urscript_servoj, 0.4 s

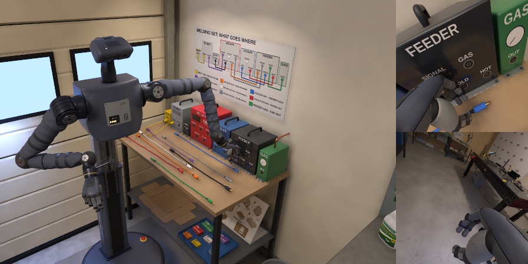R joints -31 34 -31 143 -30 -79 79, 288 -200 985, 16 11 -98, 86 -50 9, 23, tips 15 28 124, 24 66 125, 6 66 125, -10 40 66, -21 39 59. L joints 15 90 -84 90 10 -38 168, 247 683 892, 24 1 -97, 2 -100 -1, 23, tips 15 -28 125, 23 -65 125, 6 -66 126, -10 -40 66, -21 -39 59. Torso joints 883. Base. Camera 1451 -596 1938, -70 57 -44, 62 78 3
servoj([-0.5389, 0.5886, -0.5446, 2.4967, -0.5286, -1.3864, 1.3782]) # right
rq_move(194) # right
set_thumb([0.015, 0.028, 0.124]) # right
set_index([0.024, 0.066, 0.125]) # right
set_middle([0.006, 0.066, 0.125]) # right
set_ring([-0.010, 0.040, 0.066]) # right
set_little([-0.021, 0.039, 0.059]) # right
servoj([0.2590, 1.5713, -1.4611, 1.5681, 0.1814, -0.6685, 2.9342]) # left
rq_move(195) # left
set_thumb([0.015, -0.028, 0.125]) # left
set_index([0.023, -0.065, 0.125]) # left
set_middle([0.006, -0.066, 0.126]) # left
set_ring([-0.010, -0.040, 0.066]) # left
set_little([-0.021, -0.039, 0.059]) # left
set_torso([0.883])
set_base([0.000, 0.000, 0.0000])

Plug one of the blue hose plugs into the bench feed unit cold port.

servoj([-0.5418, 0.5907, -0.5435, 2.4974, -0.5292, -1.3841, 1.3805]) # right
rq_move(193) # right
set_thumb([0.016, 0.027, 0.124]) # right
set_middle([0.007, 0.065, 0.125]) # right
set_little([-0.021, 0.040, 0.059]) # right
servoj([0.2622, 1.3882, -1.4326, 1.3424, 0.2051, -0.6532, 2.8605]) # left
rq_move(196) # left
set_thumb([0.015, -0.028, 0.124]) # left
set_base([0.000, 0.000, 0.0003])
